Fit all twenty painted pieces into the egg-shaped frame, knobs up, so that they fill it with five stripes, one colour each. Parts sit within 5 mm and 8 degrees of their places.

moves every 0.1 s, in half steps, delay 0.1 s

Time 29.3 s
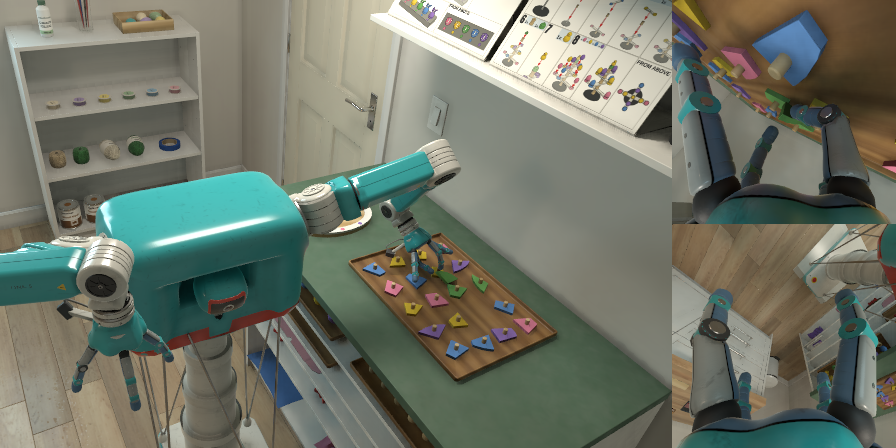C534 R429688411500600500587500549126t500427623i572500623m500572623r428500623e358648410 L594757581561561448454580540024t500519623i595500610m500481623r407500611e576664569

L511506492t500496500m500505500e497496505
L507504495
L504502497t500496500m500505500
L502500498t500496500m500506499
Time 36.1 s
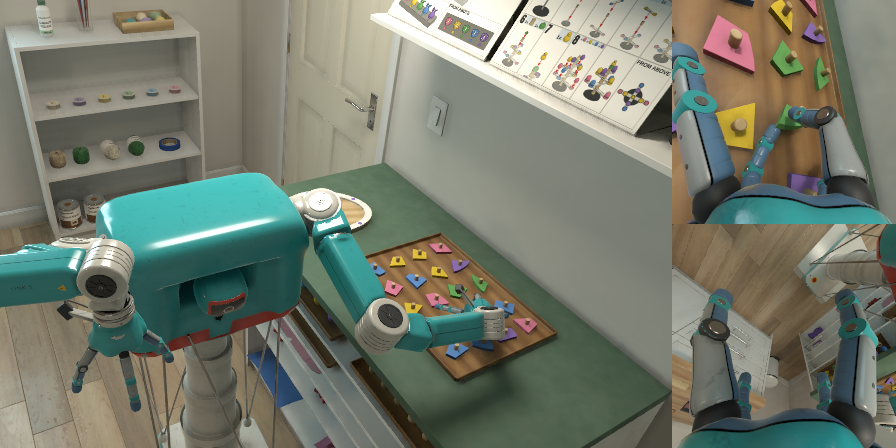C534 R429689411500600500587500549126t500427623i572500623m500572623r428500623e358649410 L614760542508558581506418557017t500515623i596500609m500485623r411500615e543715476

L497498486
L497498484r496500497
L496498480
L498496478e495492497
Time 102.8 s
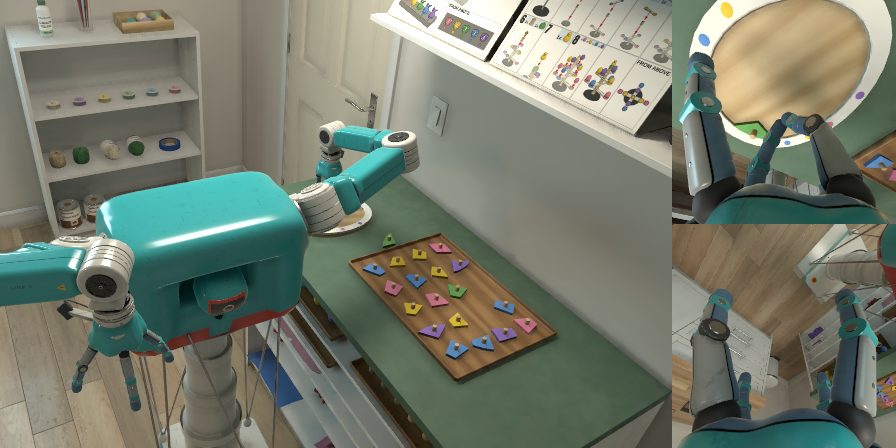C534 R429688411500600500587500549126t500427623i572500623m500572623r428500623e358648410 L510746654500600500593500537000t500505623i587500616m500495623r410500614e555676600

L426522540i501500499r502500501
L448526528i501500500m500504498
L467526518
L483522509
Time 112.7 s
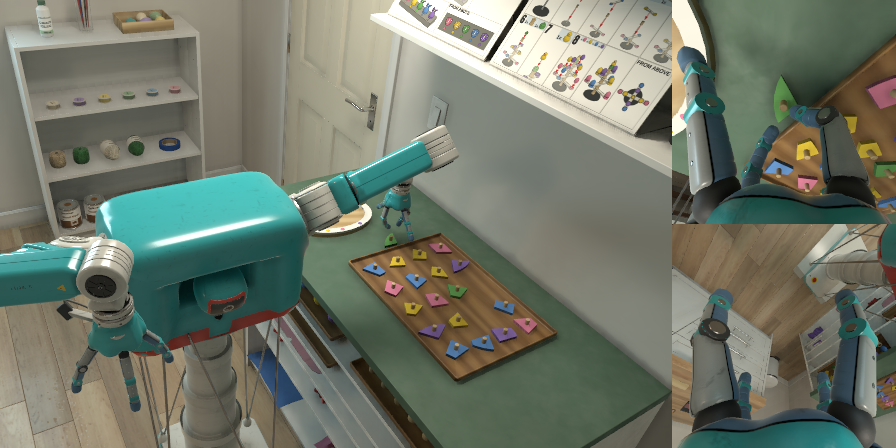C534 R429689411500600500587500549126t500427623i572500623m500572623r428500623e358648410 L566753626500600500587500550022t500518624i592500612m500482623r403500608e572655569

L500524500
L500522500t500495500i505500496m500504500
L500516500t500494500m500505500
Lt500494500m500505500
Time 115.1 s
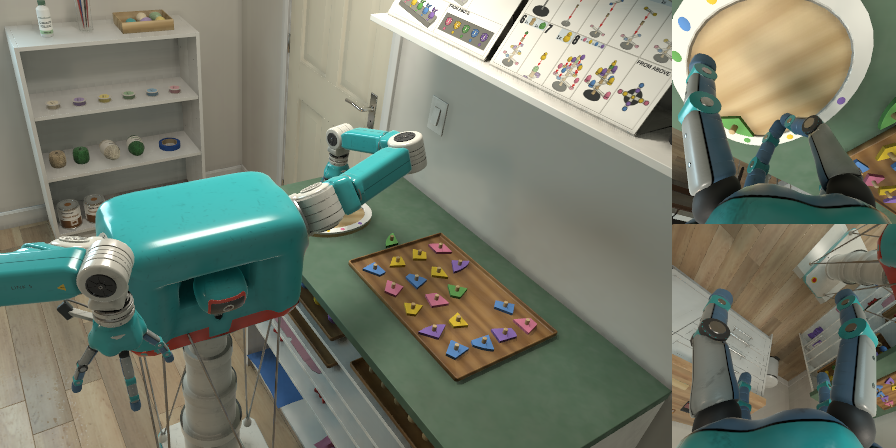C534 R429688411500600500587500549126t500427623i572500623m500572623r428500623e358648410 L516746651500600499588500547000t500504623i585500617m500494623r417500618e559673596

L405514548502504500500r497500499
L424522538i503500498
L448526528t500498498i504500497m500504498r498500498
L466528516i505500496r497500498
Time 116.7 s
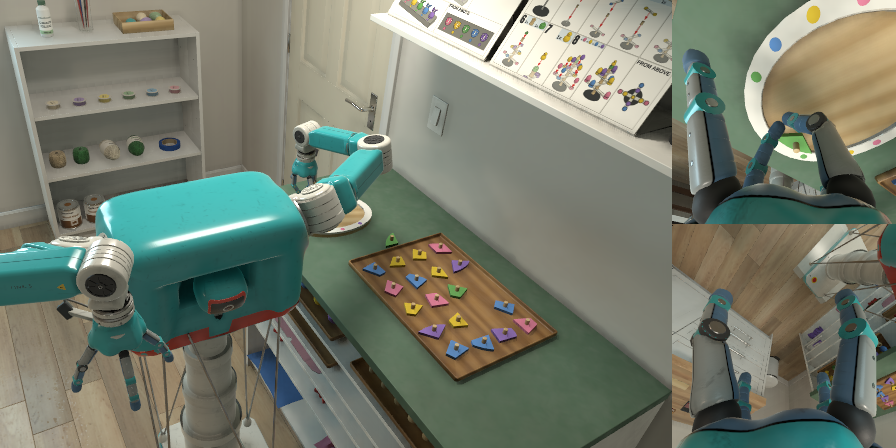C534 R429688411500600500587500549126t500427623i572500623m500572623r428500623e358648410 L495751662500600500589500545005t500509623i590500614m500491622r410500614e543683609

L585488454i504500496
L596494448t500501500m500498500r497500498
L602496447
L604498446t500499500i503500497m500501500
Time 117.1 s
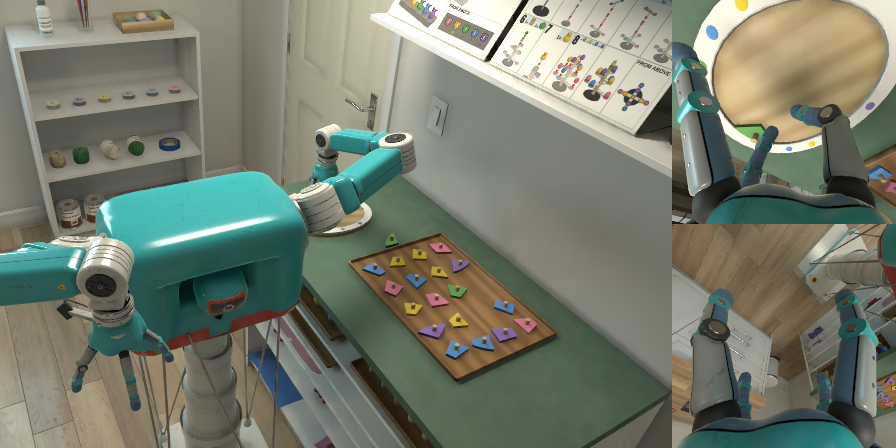C534 R429688411500600500587500549126t500427623i572500623m500572623r428500623e358648410 L513749652500600501589500545024t500519623i595500610m500481623r406500610e558675598

L604498446i503500497r499500499
L604498444t500499500
L604498444t500499500i503500497
L602498447
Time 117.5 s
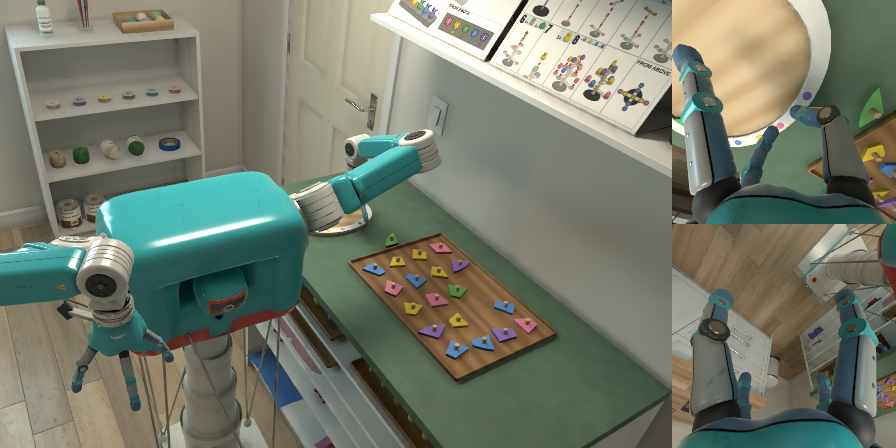C534 R429688411500600500587500549126t500427623i572500623m500572623r428500623e358648410 L535749641500600501589500545023t500518623i593500611m500482623r403500608e568664583

L600498447
L589500453
L574500462
L556498471
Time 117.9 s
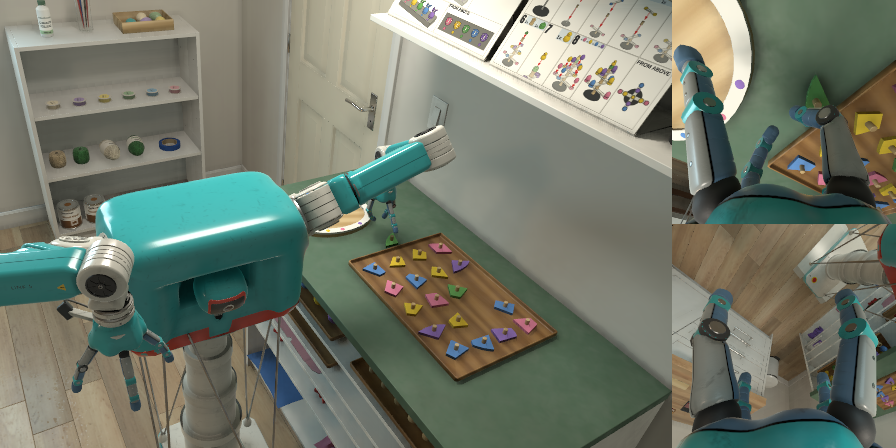C534 R429688411500600500587500549126t500427623i572500623m500572623r428500623e358648410 L556749629500600501589500545022t500517623i593500611m500482623r404500608e572655570

L541498480
L524498487
L515498493
hold
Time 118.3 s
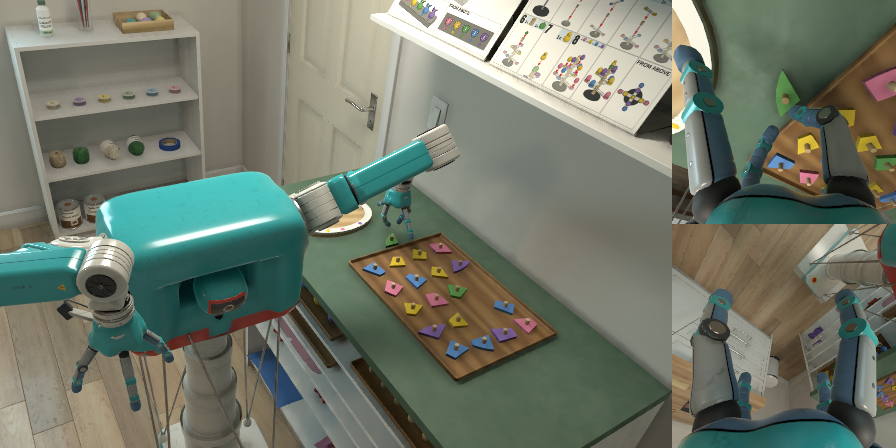C534 R429688411500600500587500549126t500427623i572500623m500572623r428500623e358648410 L566749625499600501589500545022t500517623i593500611m500482623r404500608e572653566

L502500500
hold
hold
hold
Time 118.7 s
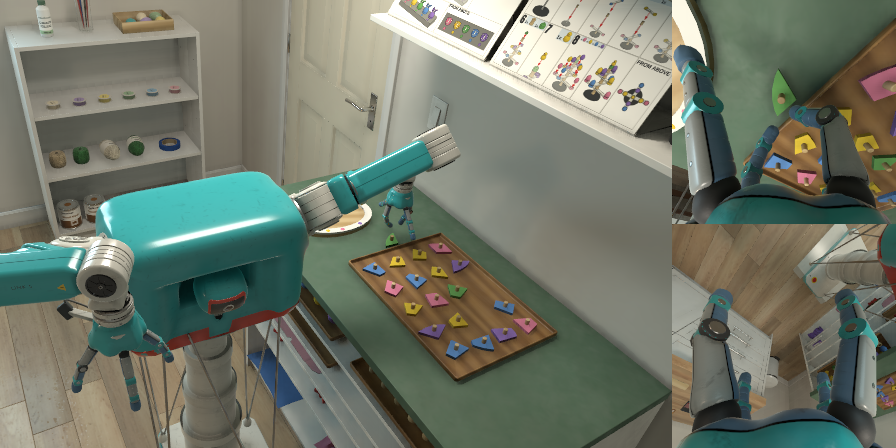C534 R429688411500600500587500549126t500427623i572500623m500572623r428500623e358648410 L567749624500600500589500545022t500517623i593500611m500482623r404500608e573653565

L498516511
L497534517
L499536514498500498500
L501528506
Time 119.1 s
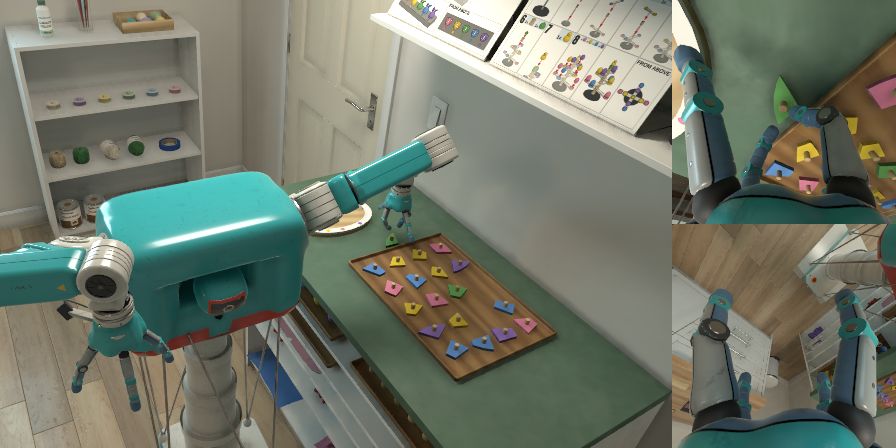C534 R429688411500600500587500549126t500427623i572500623m500572623r428500623e358648410 L567754626500600500589500545022t500517623i593500611m500482623r404500608e572655569

L500524500500500500500
L500522500t500496500i503500497m500504500
L500514500m500505500
L500506502t500495500m500505500
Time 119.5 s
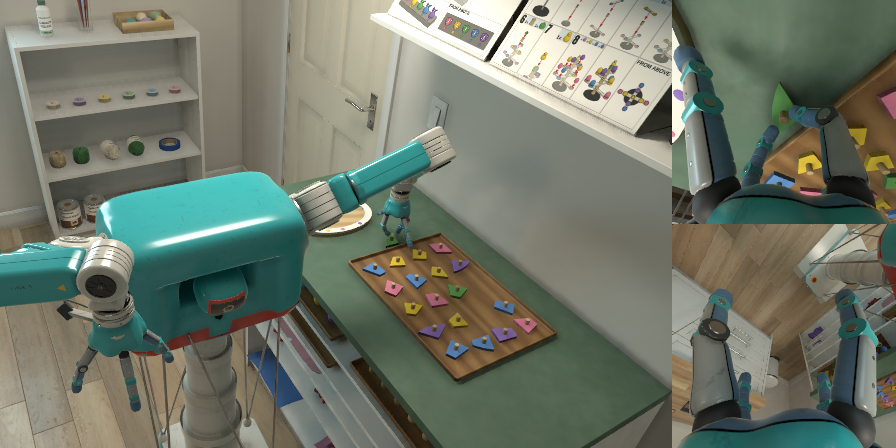C534 R429688411500600500587500549126t500427623i572500623m500572623r428500623e358648410 L567760626500600500589500545019t500516623i593500611m500484623r404500608e572658572

Lt500495500m500505500
Lt500495500m500505500
Lt500495500m500505500
Lt500495500m500506500
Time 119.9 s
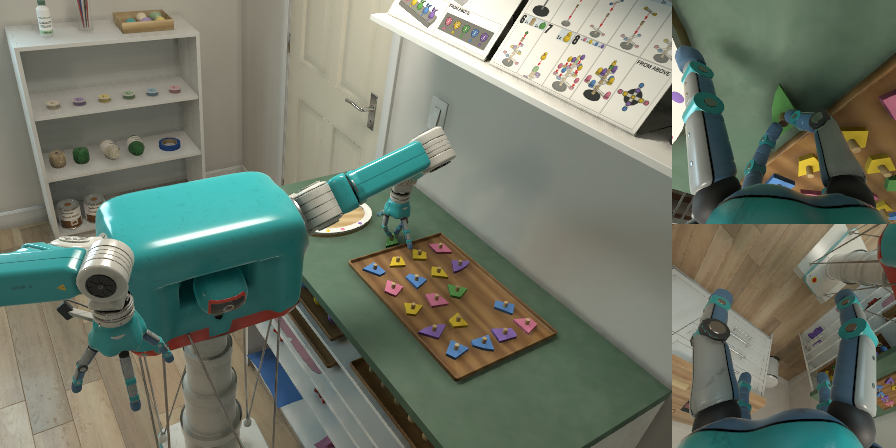C534 R429688411500600500587500549126t500427623i572500623m500572623r428500623e358648410 L567760626500600500589500545009t500510623i592500612m500488623r404500608e572658573

Lt500495500m500506500
Lt500495500m500506500
Lt500497498m500505497r501500501
L498496500t500493496i502500499m500511493r504500503
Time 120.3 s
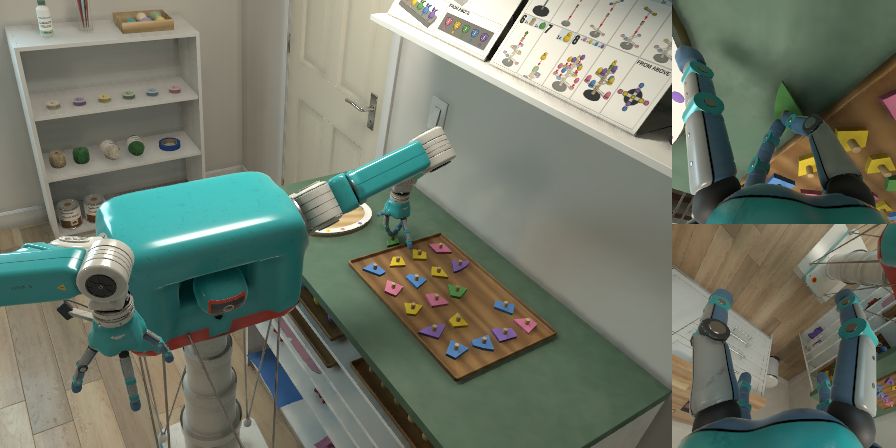C534 R429688411500600500587500549126t500427623i572500623m500572623r428500623e358648410 L567760626500600500589500545000t500505624i592500612m500494624r404500608e572658573

L496484501t500494496i498500501m500510493r505500504
L491466506i497500503m500509495r505500504
L476452513t500494497i495500504m500510495r505500504
L457448520500502500500t500493496i495500504m500511494r505500504
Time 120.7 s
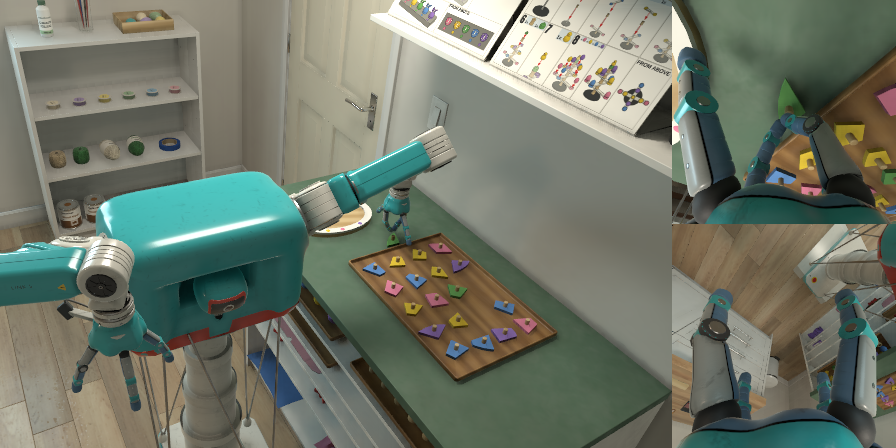C534 R429688411500600500587500549126t500427623i572500623m500572623r428500623e358648410 L565755627500600500589500545000t500504623i591500613m500495623r408500612e572657571

L435452532t500492495i494500504m500513492r505500504
L413458545500502500500t500491495i497500502m500514491r506500504
L396474554500504500500t500490494i498500501m500515490r506500504
L389490557t500493496i496500502m500512493r506500504
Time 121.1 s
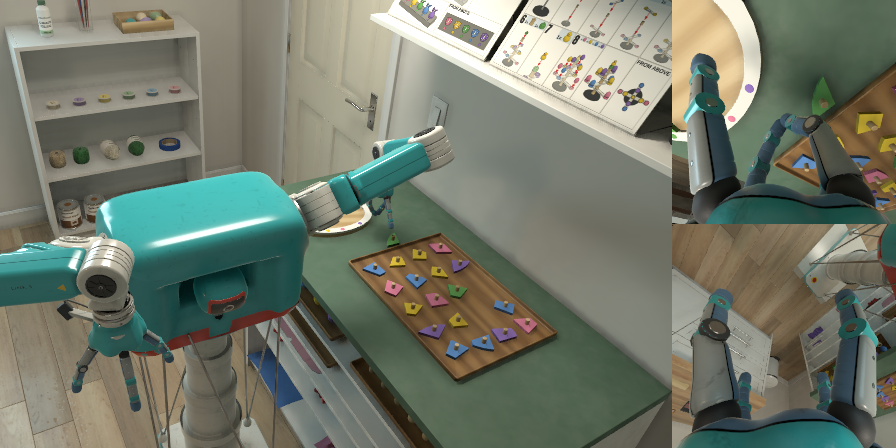C534 R429688411500600500587500549126t500427623i572500623m500572623r428500623e358648410 L550746635500600500590500544000t500504623i585500617m500495623r414500617e571657573

L387498558500504500500t500498499m500504498r505500503
L385498558500506500500t500499499i498500501r501500500
L385498558500506502500m500504497r498500498
L384498556500504502500t500498498i502500499m500504497
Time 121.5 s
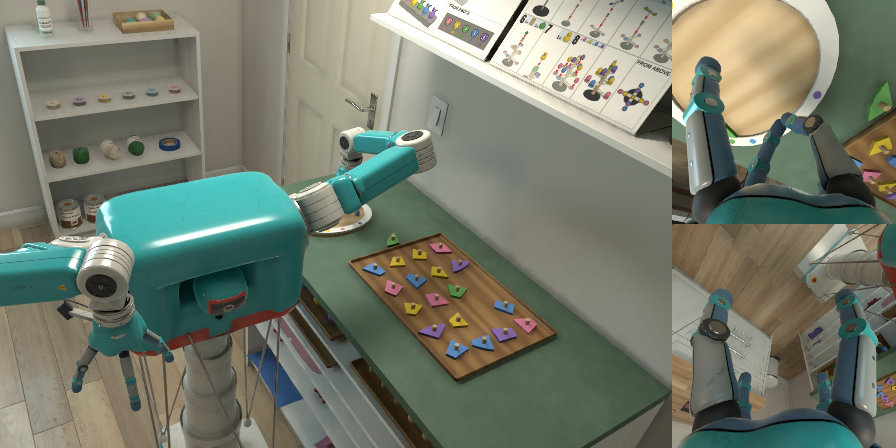C534 R429688411500600500587500549126t500427623i572500623m500572623r428500623e358648410 L525746647500600500592500540000t500505623i582500619m500495623r419500619e566668588

L387502558500504500500i503500498r496500498
L389506557500504500500i503500498
L403514548r498500499
L423522536502502500500i502500499
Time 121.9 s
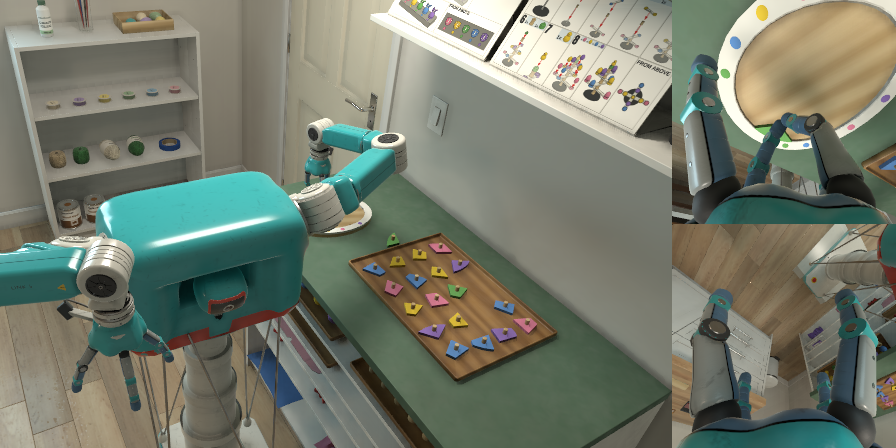C534 R429688411500600500587500549126t500427623i572500623m500572623r428500623e358648410 L501747659500600499593501537000t500505622i585500617m500495623r415500617e551679604

L448528526
L466528516
L483522509500500500500t500498499
L492514503
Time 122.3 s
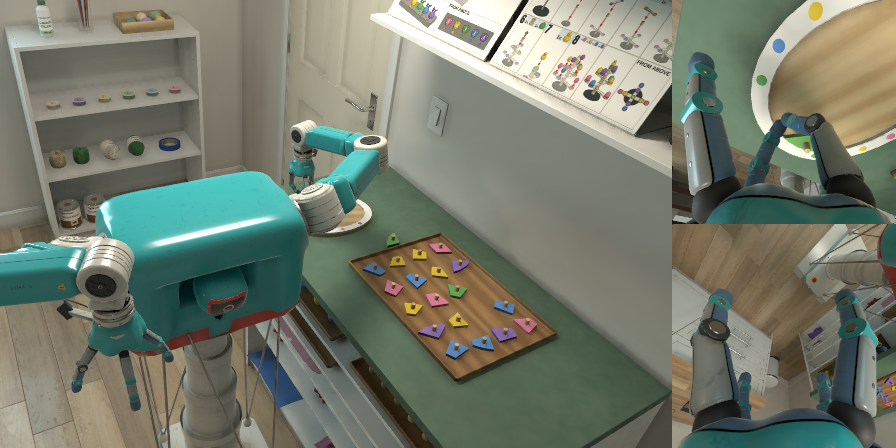C534 R429688411500600500587500549126t500427623i572500623m500572623r428500623e358648410 L491753664500600500593500537000t500505622i586500616m500495623r414500617e539685611

L498506500
L500502500
hold
Lm500503498
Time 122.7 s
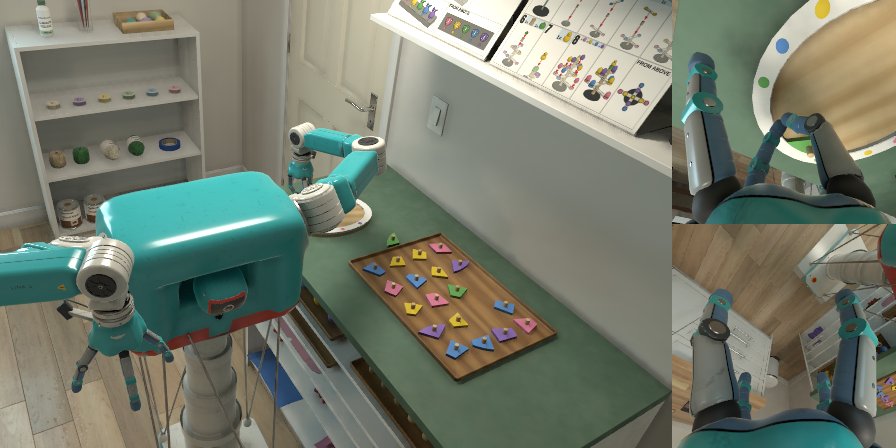C534 R429688411500600500587500549126t500427623i572500623m500572623r428500623e358648410 L490755664500600500593500537000t500505622i586500616m500495622r414500617e538686612

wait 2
L509488496t500500499i501500499m500502499r498500499
L523478490t500505500i505500496m500496500r495500496
L539474481t500512501i509500493m500489501r491500493
L556478471t500513501i509500493m500487501r491500493
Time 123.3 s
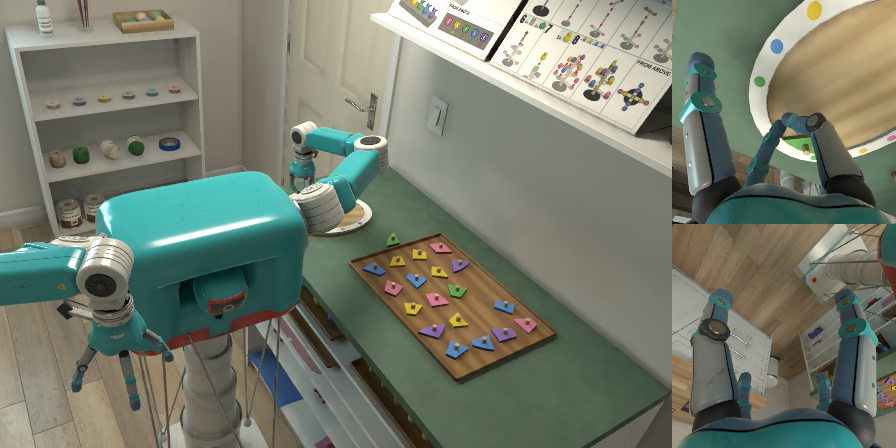C534 R429688411500600500587500549126t500427623i572500623m500572623r428500623e358648410 L492753663500600500593500537000t500506622i587500616m500494622r413500616e541685611

L573484464t500509501
L588488457
L599494451m500498500
L602496449
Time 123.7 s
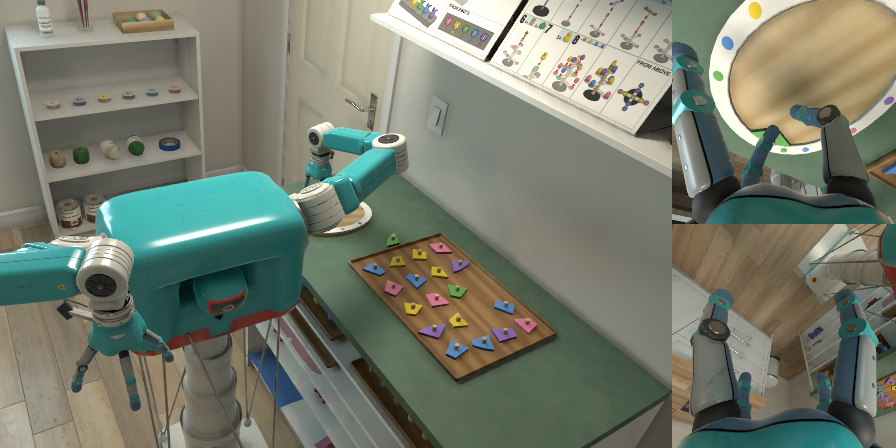C534 R429688411500600500587500549126t500427623i572500623m500572623r428500623e358648410 L507749656500600500593500537023t500518623i595500609m500483623r404500608e554678602

L602498449t500499500
L603498451m500501500
L603498451
L604498448
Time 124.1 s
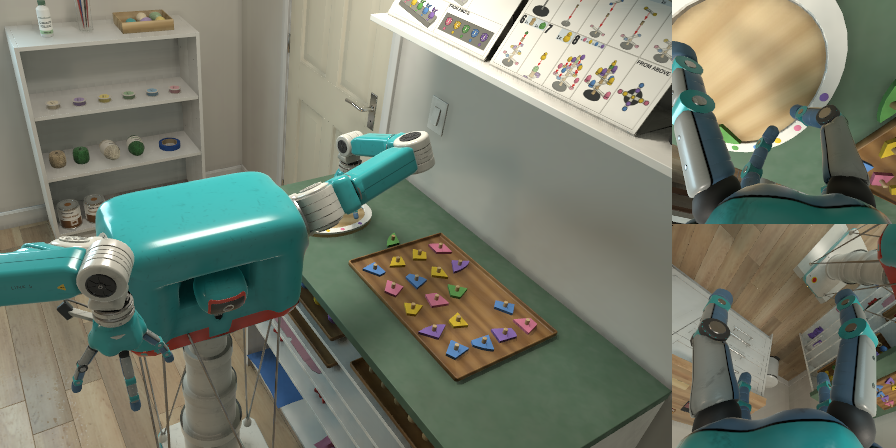C534 R429688411500600500587500549126t500427623i572500623m500572623r428500623e358648410 L530749645500600500593500537022t500518623i596500609m500482623r404500608e566668588

L604498448
L603498451
L590500457
L575500466
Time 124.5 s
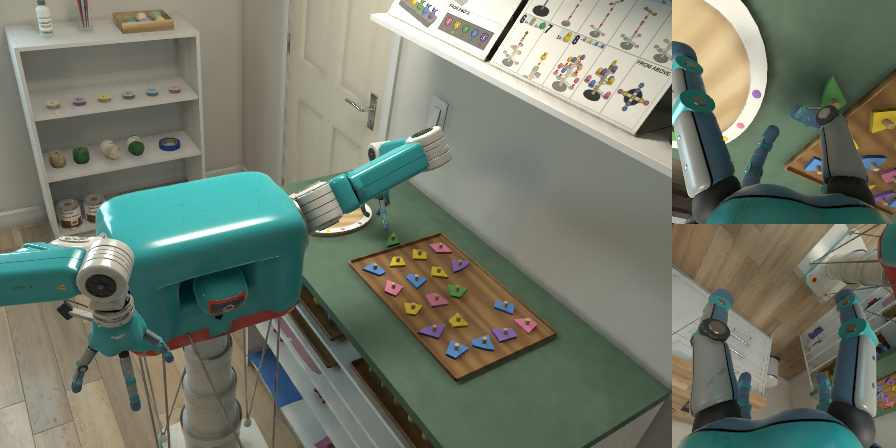C534 R429688411500600500587500549126t500427623i572500623m500572623r428500623e358648410 L552749634500600500593500537021t500518623i596500609m500483623r404500608e571658574

L556498473
L541498480
L526500487
L515498493
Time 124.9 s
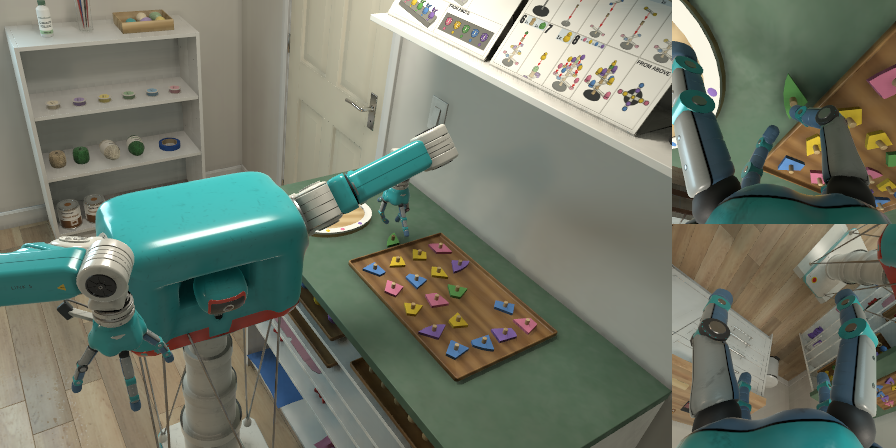C534 R429688411500600500587500549126t500427623i572500623m500572623r428500623e358648410 L565749627500600500593500537021t500518623i596500609m500483623r404500608e572654568

hold
hold
L500500502
hold
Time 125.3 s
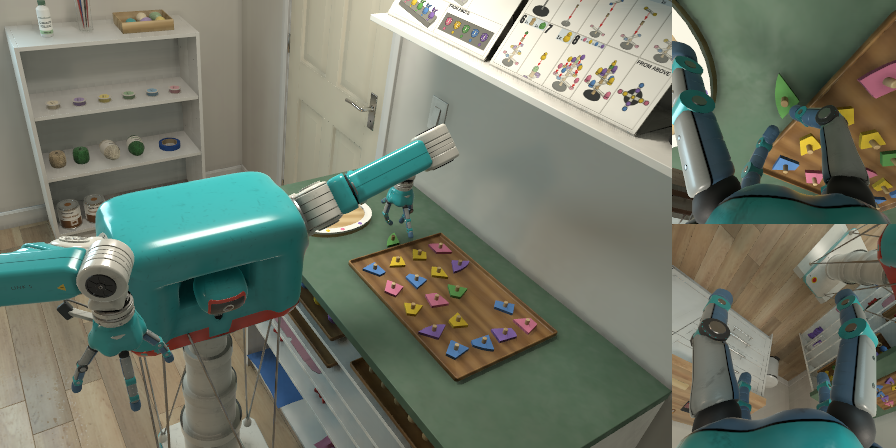C534 R429688411500600500587500549126t500427623i572500623m500572623r428500623e358648410 L567749626500600500593500537021t500518623i596500609m500483623r404500608e572653567

hold
L498498500
L498500500
L500518502500494500500
L503536504500490500500
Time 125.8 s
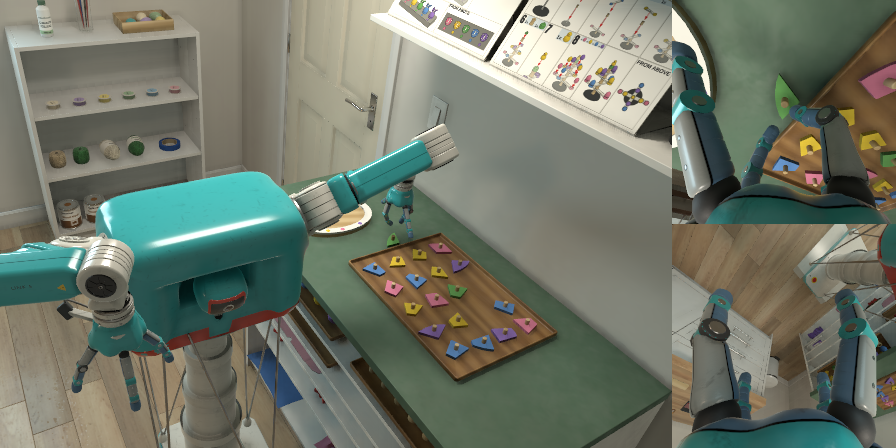C534 R429688411500600500587500549126t500427623i572500623m500572623r428500623e358648410 L567750627500600500593500537021t500518623i596500609m500483623r404500608e572654568

L501538504500492500500
L500528502
L500522500
L500522500t500495500m500504500
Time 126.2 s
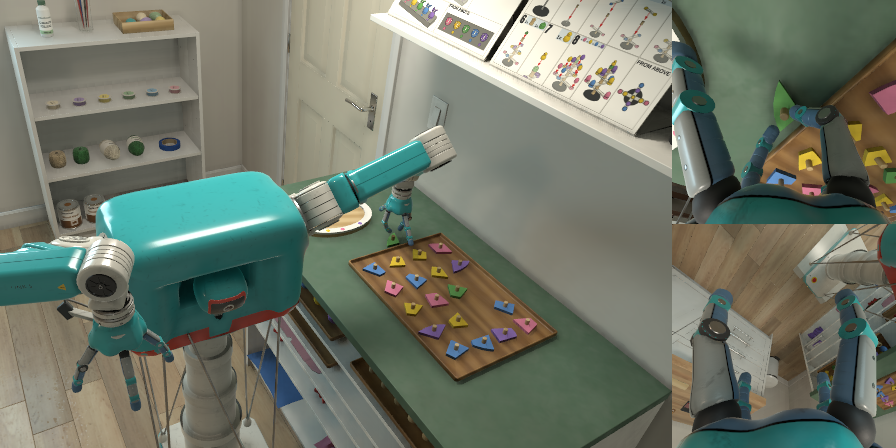C534 R429688411500600500587500549126t500427623i572500623m500572623r428500623e358648410 L568757627500600500591500541021t500518623i596500609m500483623r404500608e572657571

L500516500m500505500
L500506500t500495500m500505500
Lt500495500m500505500
Lt500495500m500505500
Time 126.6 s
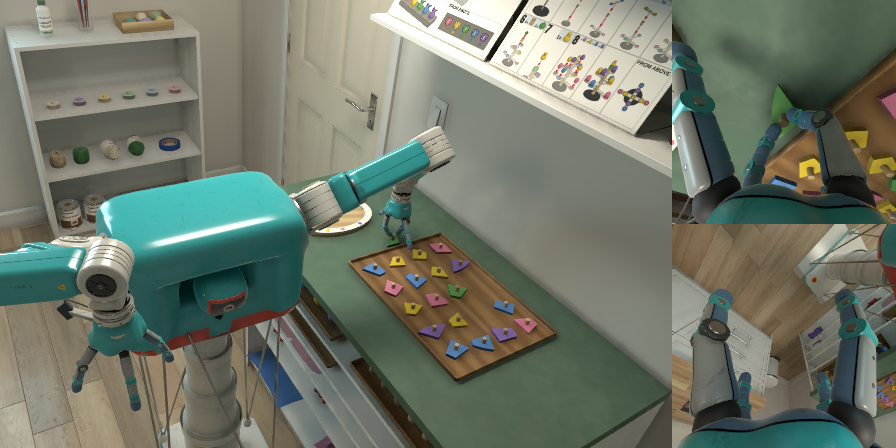C534 R429688411500600500587500549126t500427623i572500623m500572623r428500623e358648410 L568761627500600500591500541012t500513623i596500609m500487623r404500608e572658573

Lt500495500m500505500
Lt500494500m500506500
Lt500495500m500506500
L498496502t500498499m500503498
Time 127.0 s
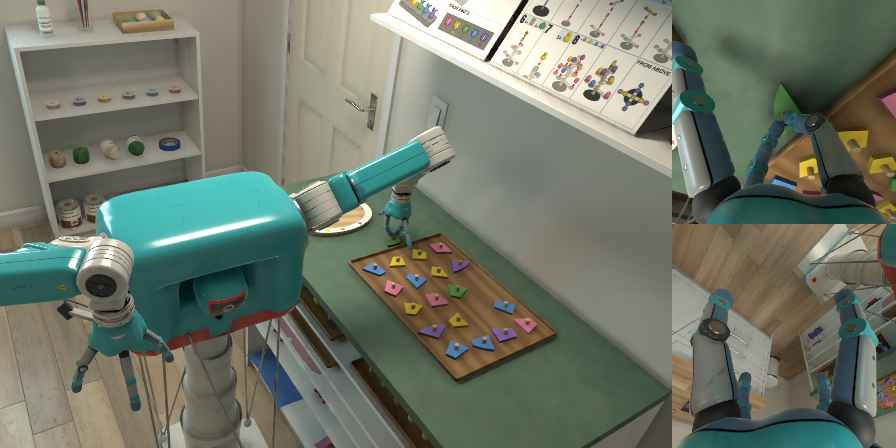C534 R429688411500600500587500549126t500427623i572500623m500572623r428500623e358648410 L568760627500600500591500541002t500507624i596500609m500492624r404500608e572658573

L496484503t500496496i498500502m500508494r502500501
L491468504t500493496i495500504m500512494r504500504
L476452513t500492496m500512494r505500505
L459446520t500491496i495500504m500512494r505500504
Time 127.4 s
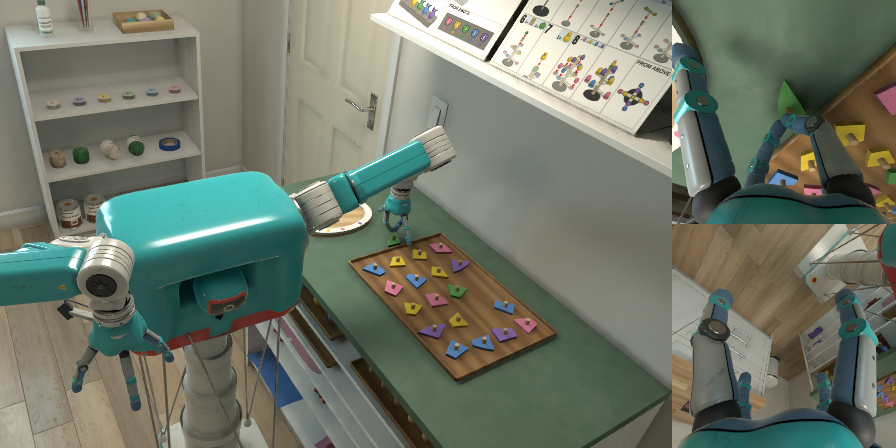C534 R429688411500600500587500549126t500427623i572500623m500572623r428500623e358648410 L566756627500600500591500541000t500505622i593500611m500495622r406500610e572657572

L433450535500502500500t500491495i495500504m500513492r505500504
L411458545500504500500t500490494i495500504m500514491r505500504
L396474552500504500500t500489494i494500504m500515491
L388488555500504500500t500488493m500517489
